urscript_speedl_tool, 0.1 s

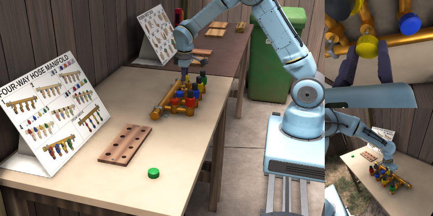R 91 556 1451, 0 100 0, -31 0 -95, 32. Camera 662, 0 44 90, 100 0 0

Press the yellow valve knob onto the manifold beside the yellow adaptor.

speedl(in_tool([-0.002, -0.022, 0.061, 0.00, 0.00, 0.00]), a=5)
rq_move(176)
